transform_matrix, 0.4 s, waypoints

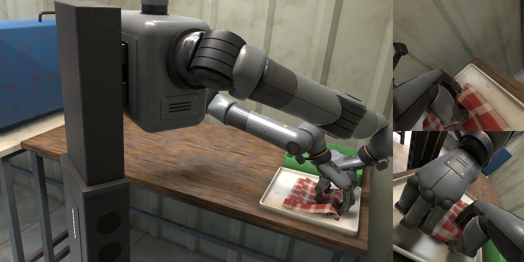R 587 -222 22, 0 0 -100, -47 88 0, 42, tips 17 18 124, 26 76 125, 6 76 124, -15 76 121. L 499 -267 22, 0 2 -100, -47 88 2, 41, tips 17 -18 124, 26 -75 125, 6 -76 125, -15 -76 121. Base. Camera -332 -783 587, 51 77 -37, 84 -53 6
right matrix: -0.884 -0.467 0.003 0.587 -0.467 0.884 0.002 -0.222 -0.004 0.000 -1.000 0.022; gripper: 0.042; thumb: 0.017 0.018 0.124; index: 0.026 0.076 0.125; middle: 0.006 0.076 0.124; ring: -0.015 0.076 0.121
left matrix: -0.882 -0.472 -0.003 0.499 -0.472 0.881 0.023 -0.267 -0.008 0.021 -1.000 0.022; gripper: 0.041; thumb: 0.017 -0.018 0.124; index: 0.026 -0.075 0.125; middle: 0.006 -0.076 0.125; ring: -0.015 -0.076 0.121
base: 0.000 0.000 0.000

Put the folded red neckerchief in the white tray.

right matrix: -0.887 -0.463 0.007 0.587 -0.463 0.887 -0.009 -0.223 -0.002 -0.011 -1.000 0.026; index: 0.026 0.075 0.125; middle: 0.006 0.077 0.124
left matrix: -0.881 -0.473 -0.006 0.499 -0.473 0.881 0.028 -0.267 -0.009 0.028 -1.000 0.026; gripper: 0.042; thumb: 0.017 -0.017 0.124; index: 0.026 -0.078 0.125; ring: -0.016 -0.076 0.121
base: 0.000 0.000 -0.001
